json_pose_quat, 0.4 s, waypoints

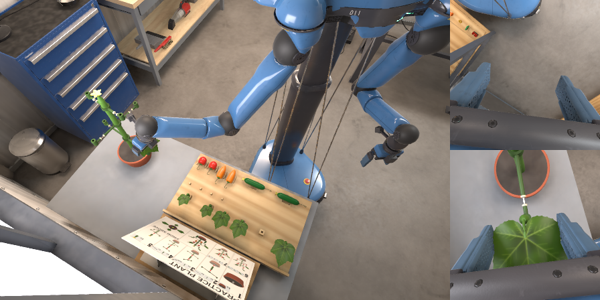R 140 -768 265, -26 -31 -91, -76 65 0, 86. L 274 216 165, 0 0 -100, 0 100 0, 94. Base. Camera 703 -471 1158, -49 3 -87, 10 100 -2
{"right": {"position": [0.140, -0.768, 0.265], "rotation": [0.188, 0.409, -0.889, 0.086], "gripper": 0.086}, "left": {"position": [0.274, 0.216, 0.165], "rotation": [0.001, 0.000, 1.000, 0.001], "gripper": 0.094}, "base": [0.000, 0.000, 0.000]}

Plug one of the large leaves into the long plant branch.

{"right": {"position": [0.141, -0.767, 0.262], "rotation": [0.188, 0.409, -0.889, 0.088], "gripper": 0.076}, "left": {"position": [0.275, 0.216, 0.165]}}
